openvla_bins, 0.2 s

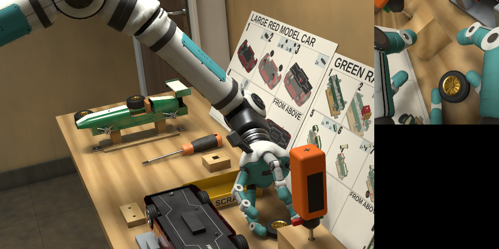R 165 154 1094, 19 71 -67, 3 68 73, 90, tips 0 -53 146, 50 -16 146, 32 43 147, -32 43 147, -50 -16 147. Base. Camera 628, -11 -92 -38

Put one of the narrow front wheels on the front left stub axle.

124 109 125 135 126 130 145 128 128 128 128 128 128 127 129 128 129 128 128 128 128 128 128 128 128
